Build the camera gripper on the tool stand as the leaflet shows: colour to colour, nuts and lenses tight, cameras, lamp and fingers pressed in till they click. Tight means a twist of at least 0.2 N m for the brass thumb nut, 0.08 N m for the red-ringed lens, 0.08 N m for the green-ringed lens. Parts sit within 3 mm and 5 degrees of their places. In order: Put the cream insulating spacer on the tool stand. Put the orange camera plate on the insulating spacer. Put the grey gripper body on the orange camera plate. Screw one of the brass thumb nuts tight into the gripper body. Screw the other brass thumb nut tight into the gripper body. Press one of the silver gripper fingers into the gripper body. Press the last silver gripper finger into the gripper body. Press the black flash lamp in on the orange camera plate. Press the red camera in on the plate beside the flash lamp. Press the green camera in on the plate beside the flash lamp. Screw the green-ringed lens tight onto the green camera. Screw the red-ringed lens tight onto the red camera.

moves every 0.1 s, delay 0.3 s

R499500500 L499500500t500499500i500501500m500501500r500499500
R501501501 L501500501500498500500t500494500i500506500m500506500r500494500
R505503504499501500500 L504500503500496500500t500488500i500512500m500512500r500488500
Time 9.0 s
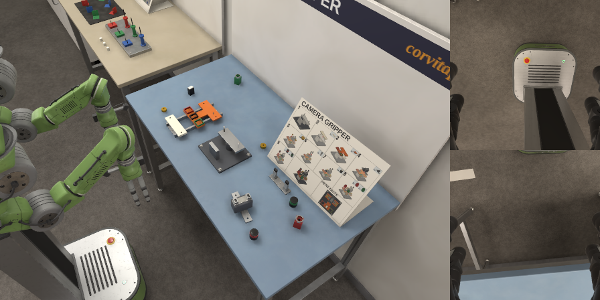C550 R417760425500600500454500589126t518426647i518574647m482574647r482426647e362725379 L384760487500600500546500411126t518574647i518426647m482426647r482574647e314724466

R514506504498502500500 L510500507500491500500t500489500i500511500m500511500r500489500
R526509501498504500500 L517501511500486500500t500496501i500503501m500503501r500496501
R537508493499505500500 L524503516500480500500t500490502i500517503m500517503r500483503
R544506485500505500500 L530503520500475500500t500501500i500503500m500503500r500498500
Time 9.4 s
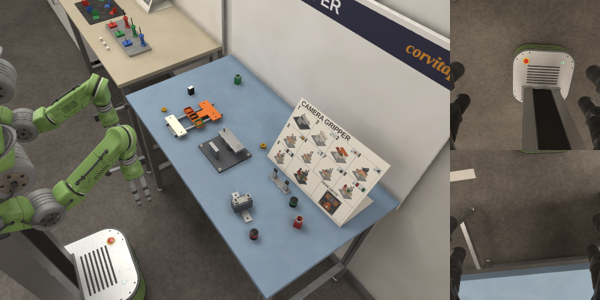C550 R419761426500600499455501589126t518426647i518574647m482574647r482426647e363726380 L385760488500600500550500413113t518565647i518435647m482435647r482565647e315724466

R547503479501505499500 L533503522501471499500t500501498i500500498m500500498
R547501476502506498500e526500505 L534502523501470499500t500502499i500497499m500497499r500502499e535503515
R546501475502506498500e526495502 L534502524501470499500t500488501i500517500m500516500r500483500e534497515
R546501475501505498500e529493502 L534502524501470499500t500498500i500499500m500499500r500502499e533494516
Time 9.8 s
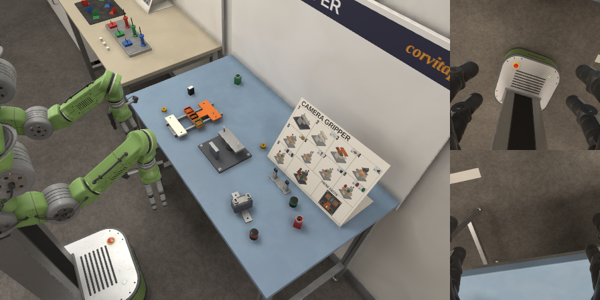C550 R435765422498600498461502592126t518426647i518574647m482574647r482426647e372727386 L396762496499600499574500433098t518559648i518445648m482445648r482555648e327725470

R543500477501505498500e530495501 L534503524501469499500t500502499i500495499m500495499r500506499e533492516
R538501481500505499500 L535503524501469499500e533494517
R529501487500504499500 L535503524501470498500i500495499r500504499
R518500492 L534503524501470498500
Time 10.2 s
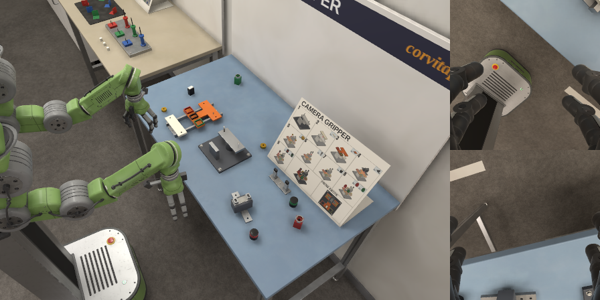C550 R458766411499600500470500595126t518426647i518574647m482574647r482426647e388724387 L413764507499600500598501478096t518557647i518445648m482445648r482555648e346723479

R509498496500501499500 L534502524501470498500
L532503523501470499500
L528505520501474498500
L523507517501479498500
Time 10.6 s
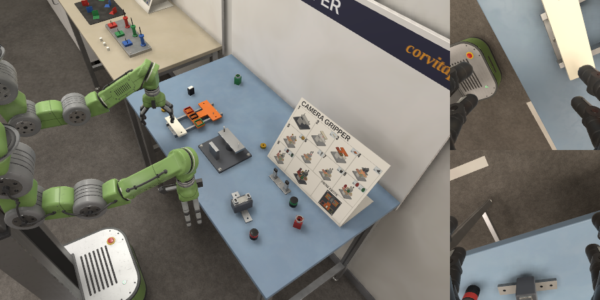C550 R467766408499600500473499596126t518426647i518574647m482574647r482426647e395724388 L427765516499600500598501517103t518559647i518441647m482441647r482559647e357722485

L516509512500485498500
L508509505500492499500
L502507501501497499500
hold
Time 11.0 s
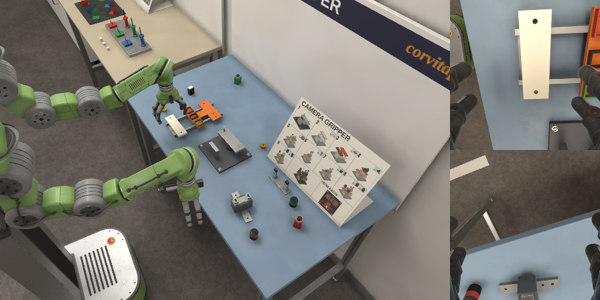C550 R467766407500600500474500597126t518426647i518574647m482574647r482426647e395724388 L438768525499600500586501551103t518560646i518441647m482441647r482559647e369720492

hold
hold
hold
hold
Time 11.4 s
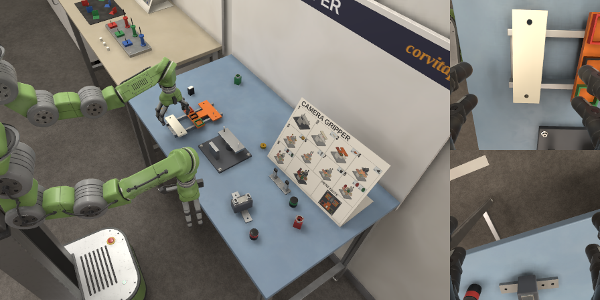C550 R467766407500600500474500597126t518426647i518574647m482574647r482426647e395724388 L440770526500600500584500555103t518560646i518441647m482441647r482559647e371721493

hold
L498499500
R498499499
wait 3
L499504501t500494500i500503500m500503500r500497500
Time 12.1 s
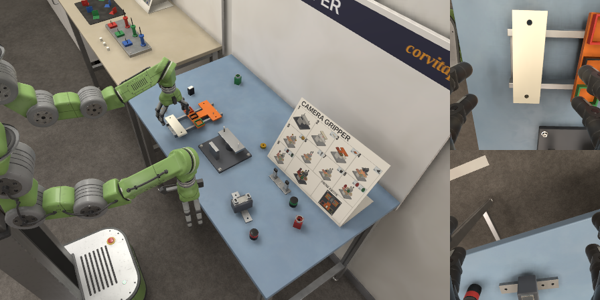C550 R467766407500600500474500597126t518426647i518574647m482574647r482426647e395724388 L440770526500600500584500554103t518560647i518441647m482441647r482559647e371721493

L499510502t500488500i500508500m500508500r500491500
L498515503t500487500i500511500m500511500r500488500
L499517503t500492500i500511500m500511500r500488500
L499519502499500499500i500512500m500512500r500488500
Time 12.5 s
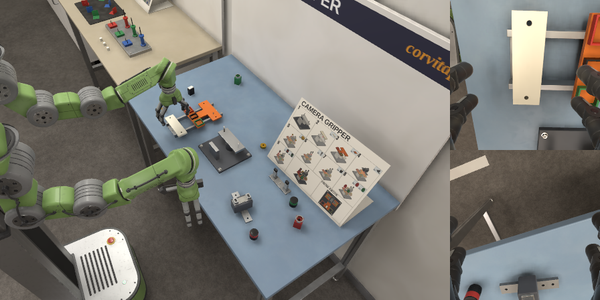C550 R467766407500600500474500597126t518426647i518574647m482574647r482426647e395724388 L440772526500600500584500554098t518556647i518442647m482442647r482558647e371721493

L499519501t500498500i500512500m500512500r500488500
L499517500t500496500i500512500m500512500r500488500
L499514500t500493500i500512500m500512500r500488500
L499510500t500492500i500512500m500512500r500488500
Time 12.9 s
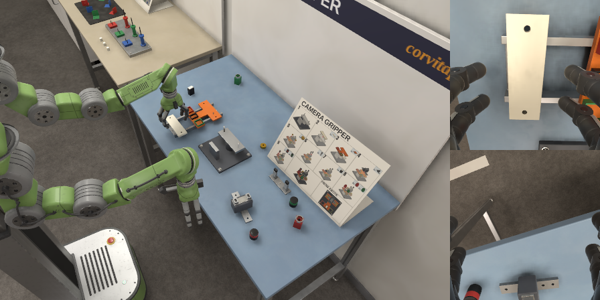C550 R467766407500600500474500597126t518426647i518574647m482574647r482426647e395724388 L440780527500600499584500554074t518546647i518456647m482456647r482543647e371724493

L498506500t500488500i500511500m500510500r500495500
L499502500t500488500i500505500m500506500r500495500
Lt500489500i500500499m500500499r500500499
Lt500497499i500510497m500510497r500489497
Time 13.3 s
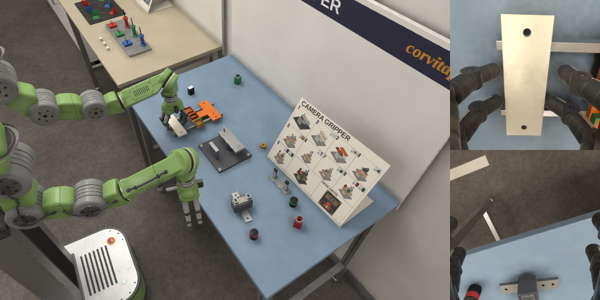C550 R467766407500600500474500597126t518426647i518574647m482574647r482426647e395724388 L440786527500600499584500554051t518538647i518470647m482470647r482529647e370726493

Lt500490496i500525491m500525491r500476492
Lt500481492i500536485m500536485r500465486
Lt500479492m500535485r500464485
Lt500478492i500534485m500535485r500462484
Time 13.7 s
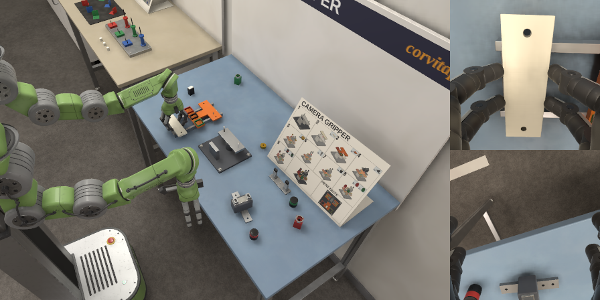C550 R467766407500600500474500597126t518426647i518574647m482574647r482426647e395724388 L440786527500600499584500554040t518529647i518473646m482473646r482528646e370726493

hold
L498498499
L498494499
L499489497
L499484487
L498484473500501500500
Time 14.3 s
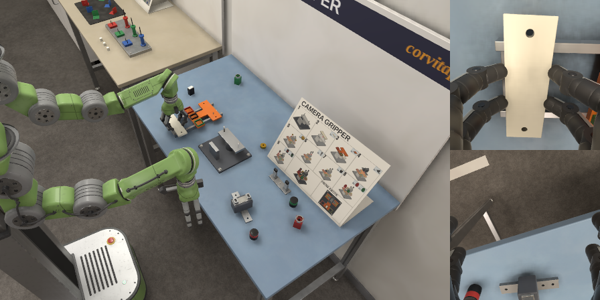C550 R467766407500600500474500597126t518426647i518574647m482574647r482426647e395724388 L440786527500600499584500554038t518529646i518475646m482475646r482528646e370726493

L498487460500502500500
L498492451500502501500
L498496447500502501500
L498497447
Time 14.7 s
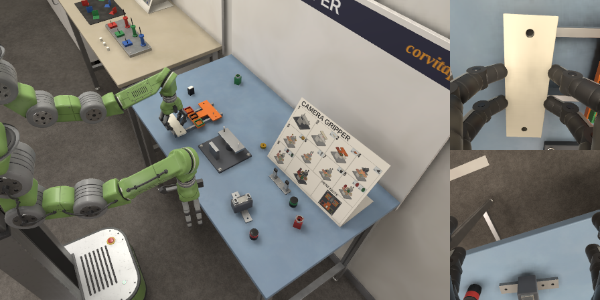C550 R467766407500600500474500597126t518426647i518574647m482574647r482426647e395724388 L440781522501600499584500554038t518529646i518475646m482475646r482528646e369726490

L498498447500502500500
L498498449
L498498454499502500500
L499498462
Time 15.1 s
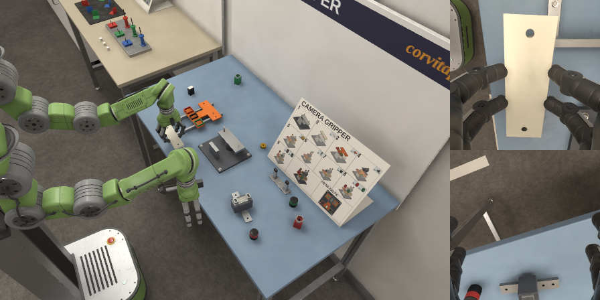C550 R467766407500600500474500597126t518426647i518574647m482574647r482426647e395724388 L439778497500600500586499552038t518529646i518475646m482475646r482528646e365731477

L498499473
L498499484
L499499493
hold
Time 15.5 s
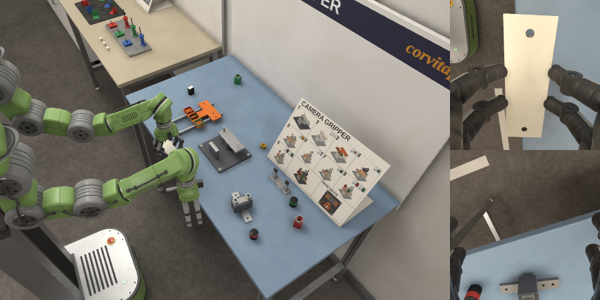C550 R467766407500600500474500597126t518426647i518574647m482574647r482426647e395724388 L439778480501600500587499549038t518529646i518475646m482475646r482528646e364732472

L499499500500501500500
hold
hold
Re500498500 L498498501e501496501
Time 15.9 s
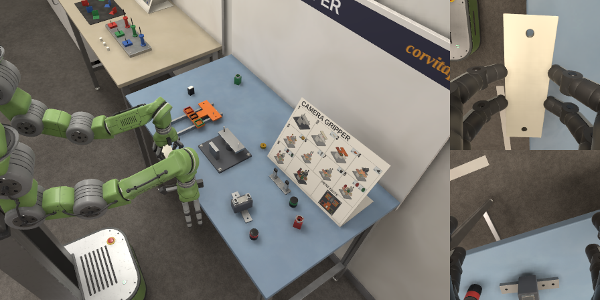C550 R467766407500600500474500597126t518426647i518574647m482574647r482426647e395724388 L439778476500600500587500550038t518529646i518475646m482475646r482528646e364732470

R498495501e500494501 L498494501e501492501
R498487501e501487501 L499487500e501486501
R498479500e501481501 L499479500e502481500
R499473500e502476501 L499473500e502477501
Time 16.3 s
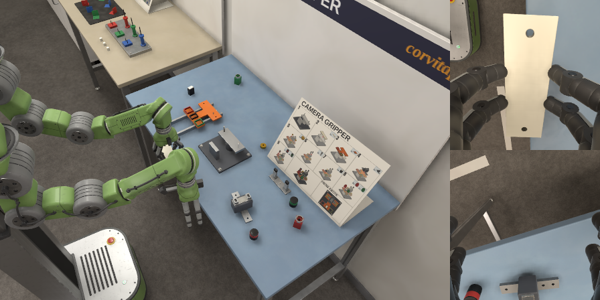C550 R467766407500600500474500597126t518426647i518574647m482574647r482426647e395723388 L439777476500600500587500549038t518529646i518475646m482475646r482528646e364730470

R499473500e502476501 L498473500e502476501
R499474500e502476501 L498475500e502476501
R498477500e501477501 L498477500e502476501
R499480500e500479500 L499480500e501478501
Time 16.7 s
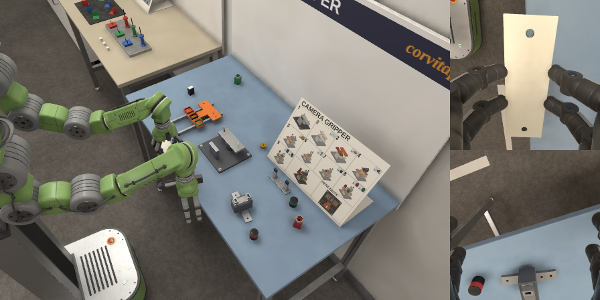C550 R467758407500600500474500597126t518426647i518574647m482574647r482426647e395716388 L439770476500600500587500549038t518529646i518475646m482475646r482528646e364724470

R499487500e500486500 L499487501e501483501
hold
hold
hold
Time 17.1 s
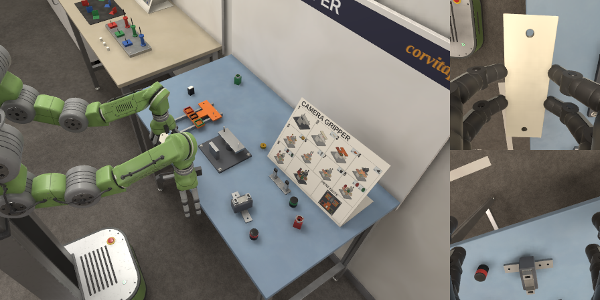C550 R467748407500600500474500597126t518426647i518574647m482574647r482426647e395705388 L439759476500600500587500549038t518529646i518475646m482475646r482528646e364713470

hold
hold
B501500500
B506499501
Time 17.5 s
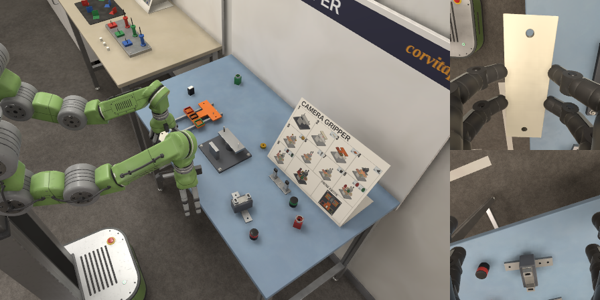C550 R467747407500600500474500597126t518426647i518574647m482574647r482426647e395705388 L439759476500600500587500549038t518529646i518475646m482475646r482528646e364712470

B514498503
B522496505
B529495506
B536494507
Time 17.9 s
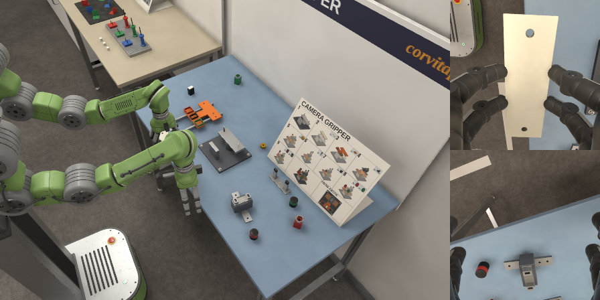C550 R468747408500600500474500596126t518426647i518574647m482574647r482426647e396705388 L440759477501600500587499549038t518529646i518475646m482475646r482528646e364712470

B542493508
B546492509
B549492510
B550492510
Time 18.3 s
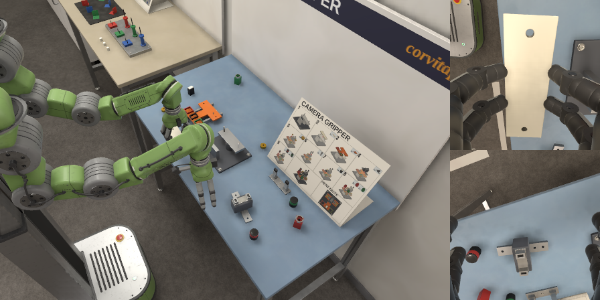C550 R481747415500600500472500596126t518426647i518574647m482574647r482426647e408705393 L452759483500600500586500551038t518529646i518475646m482475646r482528646e375712475

B552492510
B552492510
B552492511
B549492510
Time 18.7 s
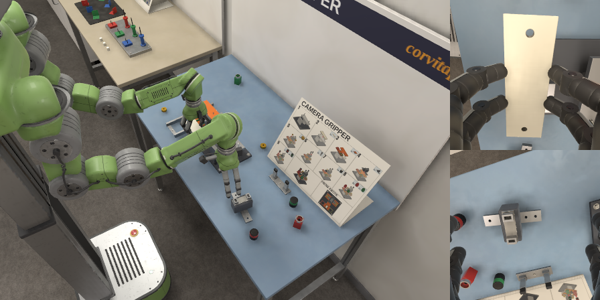C550 R505747428500600500469500595126t518426647i518574647m482574647r482426647e434705405 L473759495500600500584500553038t518529646i518475646m482475646r482528646e398712485

B545492509
L497498499 B540493508
B534494507
B527496505
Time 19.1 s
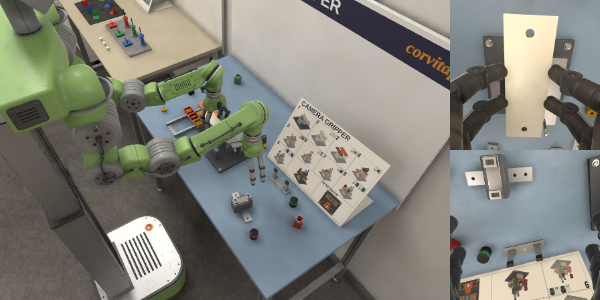C550 R523747439500600500466500594126t518426647i518574647m482574647r482426647e450705412 L490759505500600500583500556038t518529646i518475646m482475646r482528646e412712492

B521497504
B513498503
B505499501
hold
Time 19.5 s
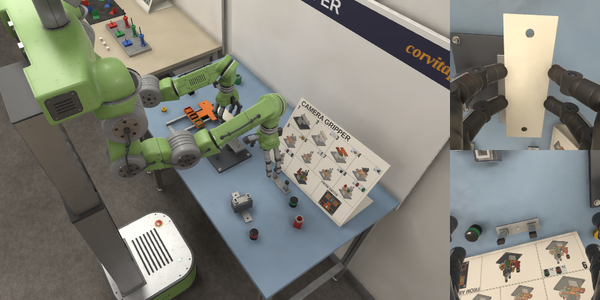C550 R535747447499600500464500593126t518426647i518574647m482574647r482426647e464705420 L501759513500600500582500557038t518529646i518475646m482475646r482528646e424712499

hold
hold
hold
hold
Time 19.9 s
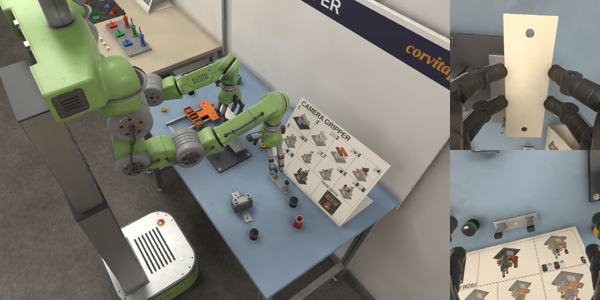C550 R537747448500600500464500593126t518426647i518574647m482574647r482426647e467705421 L502759514500600500582500558038t518529646i518475646m482475646r482528646e427713500

hold
hold
hold
hold
